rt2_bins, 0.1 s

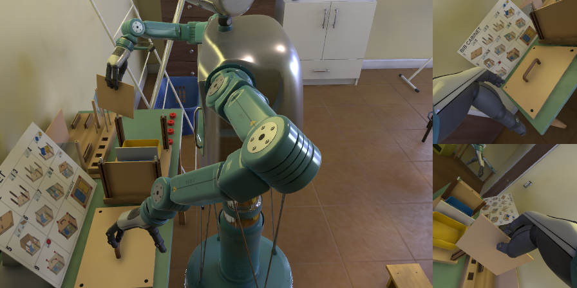R 449 -250 1015, 22 17 -96, 36 90 24, 0, tips 15 39 123, 24 52 125, 6 52 125. L 293 379 894, 0 1 -100, -97 26 0, 96, tips 15 12 123, 21 -106 124, 4 -106 125. Base. Camera 126 975 1597, -3 -82 -57, -100 4 -1

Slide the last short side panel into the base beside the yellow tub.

0 115 134 133 125 127 142 255 128 128 128 128 128 128 128 128 128 128 128 128 128 128 128 0 128 128 128 128 128 128 128 128 128 128 128 128
